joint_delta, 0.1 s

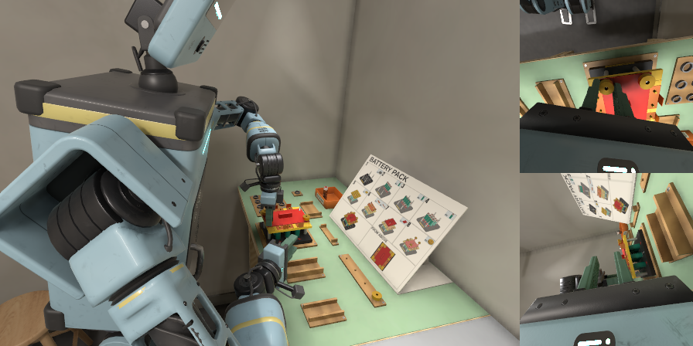R joints 49 31 -98 115 -66 -41 13, 326 70 131, 60 80 0, 0 0 -100, 28. L joints 97 60 -117 136 -114 71 -113, 281 250 98, 0 0 -100, 23 97 0, 25. Torso joints 501. Base. Camera 183 -563 633, 7 91 -40, 100 -8 0

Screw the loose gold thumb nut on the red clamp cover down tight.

R500500500501501500499500 L523495474501501487236490 B500500500
